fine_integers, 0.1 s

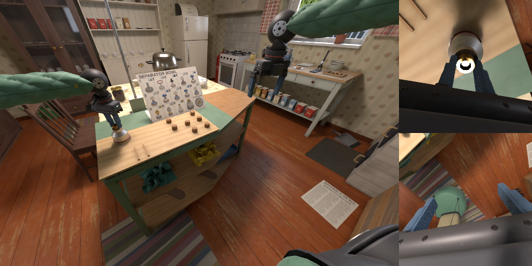R 602 -398 1054, 0 0 -100, 0 -100 0, 110. L 755 258 891, 0 -1 -100, 46 89 0, 30. Camera 140 -20 1262, 77 -18 -62, -23 -97 0
60181,-39849,105417,-31403,-7,31,11000,75544,25761,89147,7390,30510,-77,3029

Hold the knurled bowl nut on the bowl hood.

60179,-39875,105382,-31397,-17,39,11000,75571,25840,89197,14563,27838,-81,2132
